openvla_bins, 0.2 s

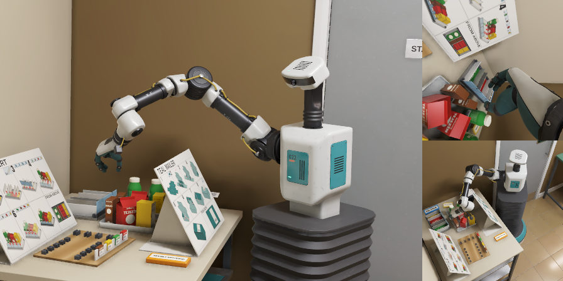R -353 98 2043, 7 76 64, -98 -7 20, 34, tips 15 22 124, 24 71 125, 6 71 125, -10 40 66, -21 39 59. Base. Camera 1470, 5 -99 -14

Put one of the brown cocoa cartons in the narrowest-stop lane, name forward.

128 143 132 127 128 128 90 128 128 128 128 128 128 128 128 128 128 128 128 128 128 128 128 128 128
